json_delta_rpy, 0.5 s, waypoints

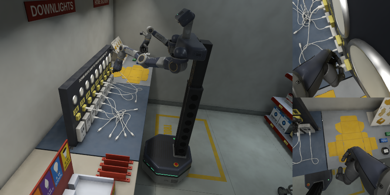R 352 -387 301, -28 51 -82, 69 -48 -53, 10, tips 17 29 106, 18 65 107, 6 43 74, -10 40 66, -21 39 59. L 622 -184 177, 42 -48 -77, 2 -85 53, 0, tips 16 -37 105, 18 -58 108, 6 -45 62, -10 -43 56, -22 -42 51. Base. Camera 226 1400 850, 3 -86 -50, -99 -8 8

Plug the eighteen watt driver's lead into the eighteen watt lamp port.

{"right": {"position": {"x": 2.6, "y": 0.5, "z": -0.7}, "rotation": {"roll": 0.0, "pitch": 0.1, "yaw": 0.0}, "thumb": {"thumb_x": 0.1, "thumb_y": -0.2, "thumb_z": 0.1}, "index": {"index_x": -0.5, "index_y": 0.6, "index_z": -0.2}, "middle": {"middle_x": 0.0, "middle_y": 0.1, "middle_z": -0.4}, "ring": {"ring_x": 0.0, "ring_y": 0.0, "ring_z": -0.6}, "little": {"little_x": 0.3, "little_y": 0.0, "little_z": 0.0}}, "left": {"position": {"x": 11.3, "y": 2.3, "z": 4.0}, "rotation": {"roll": 0.0, "pitch": -0.7, "yaw": 0.2}, "thumb": {"thumb_x": 5.3, "thumb_y": -24.9, "thumb_z": -17.9}, "index": {"index_x": 6.3, "index_y": 25.7, "index_z": -19.1}, "middle": {"middle_x": 0.0, "middle_y": 0.1, "middle_z": 0.5}, "ring": {"ring_x": -0.3, "ring_y": 0.6, "ring_z": 0.1}, "little": {"little_x": 0.6, "little_y": 0.8, "little_z": 0.1}}, "base": {"forward": 0.1, "left": 0.1, "turn_left": 0.0}}
